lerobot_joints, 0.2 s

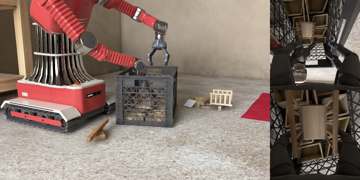R joints 62 -15 -71 48 31 -57 51, 481 209 124, 1 29 -96, 99 14 6, 126, tips 19 -75 146, 18 73 147, -18 76 146, -18 -77 146. L joints 67 72 -58 113 -102 63 47, 522 332 338, 6 -28 -96, 98 22 0, 78, tips 18 50 147, 18 -44 146, -18 -45 146, -18 43 146. Torso joints 7. Camera 1240 -1190 511, -49 85 -20, 86 50 -1
{"right_j1.pos": 61.8, "right_j2.pos": -14.6, "right_j3.pos": -70.7, "right_j4.pos": 48.4, "right_j5.pos": 31.2, "right_j6.pos": -57.4, "right_j7.pos": 50.9, "right_grip.pos": 100, "right_thumb_x.pos": 18.6, "right_thumb_y.pos": -75.2, "right_thumb_z.pos": 145.9, "right_index_x.pos": 18.4, "right_index_y.pos": 73.3, "right_index_z.pos": 146.7, "right_middle_x.pos": -18.4, "right_middle_y.pos": 76.3, "right_middle_z.pos": 146.0, "right_ring_x.pos": -18.4, "right_ring_y.pos": -76.7, "right_ring_z.pos": 145.8, "left_j1.pos": 66.5, "left_j2.pos": 72.1, "left_j3.pos": -57.7, "left_j4.pos": 112.7, "left_j5.pos": -102.1, "left_j6.pos": 62.8, "left_j7.pos": 47.2, "left_grip.pos": 62, "left_thumb_x.pos": 18.1, "left_thumb_y.pos": 50.2, "left_thumb_z.pos": 146.7, "left_index_x.pos": 18.4, "left_index_y.pos": -43.7, "left_index_z.pos": 146.5, "left_middle_x.pos": -18.4, "left_middle_y.pos": -45.1, "left_middle_z.pos": 146.4, "left_ring_x.pos": -18.4, "left_ring_y.pos": 43.1, "left_ring_z.pos": 146.4, "t1.pos": 6.9}

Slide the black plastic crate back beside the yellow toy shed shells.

{"right_j1.pos": 61.8, "right_j2.pos": -11.6, "right_j3.pos": -70.4, "right_j4.pos": 57.0, "right_j5.pos": 30.5, "right_j6.pos": -62.9, "right_j7.pos": 53.5, "right_grip.pos": 100, "right_thumb_x.pos": 18.6, "right_thumb_y.pos": -74.6, "right_thumb_z.pos": 146.3, "right_index_x.pos": 18.4, "right_index_y.pos": 73.7, "right_index_z.pos": 146.6, "right_middle_x.pos": -18.4, "right_middle_y.pos": 74.4, "right_middle_z.pos": 146.5, "right_ring_x.pos": -18.4, "right_ring_y.pos": -74.3, "right_ring_z.pos": 146.9, "left_j1.pos": 75.3, "left_j2.pos": 64.4, "left_j3.pos": -59.2, "left_j4.pos": 109.6, "left_j5.pos": -105.8, "left_j6.pos": 74.5, "left_j7.pos": 54.3, "left_grip.pos": 55, "left_thumb_x.pos": 18.1, "left_thumb_y.pos": 45.6, "left_thumb_z.pos": 146.7, "left_index_x.pos": 18.4, "left_index_y.pos": -41.1, "left_index_z.pos": 146.4, "left_middle_x.pos": -18.4, "left_middle_y.pos": -41.5, "left_middle_z.pos": 146.3, "left_ring_x.pos": -18.4, "left_ring_y.pos": 41.7, "left_ring_z.pos": 146.4, "t1.pos": 7.8}
